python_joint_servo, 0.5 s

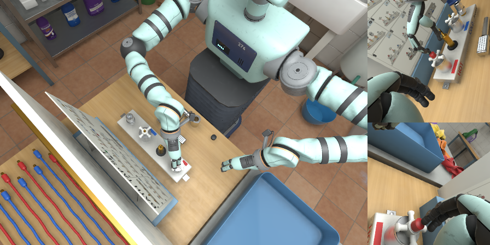R joints 81 21 -61 88 77 -76 50, 505 130 121, 0 1 -100, 60 80 1, 37, tips 12 15 105, 20 65 106, 6 64 105. L joints 72 112 -75 140 88 -38 33, 387 299 151, 0 0 -100, -84 54 0, 45, tips 13 -10 105, 20 -69 105, 5 -68 105. Torso joints 203. Base. Camera 653 234 881, -32 -21 -92, -71 70 9
right.servo_j([1.422, 0.360, -1.073, 1.539, 1.342, -1.333, 0.878])
right.gripper.move(0.037)
right.move_thumb(0.012, 0.015, 0.105)
right.move_index(0.020, 0.065, 0.106)
right.move_middle(0.006, 0.064, 0.105)
left.servo_j([1.250, 1.956, -1.305, 2.441, 1.536, -0.660, 0.580])
left.gripper.move(0.045)
left.move_thumb(0.013, -0.010, 0.105)
left.move_index(0.020, -0.069, 0.105)
left.move_middle(0.005, -0.068, 0.105)
torso.move(0.203)
base.move(0.000, 0.000, 0.000)

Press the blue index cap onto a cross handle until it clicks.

right.servo_j([1.401, 0.349, -1.087, 1.515, 1.327, -1.309, 0.858])
right.move_thumb(0.013, 0.015, 0.104)
right.move_index(0.020, 0.065, 0.105)
left.servo_j([1.220, 1.924, -1.323, 2.428, 1.469, -0.643, 0.609])
left.move_thumb(0.013, -0.011, 0.105)
left.move_middle(0.006, -0.068, 0.105)
torso.move(0.212)
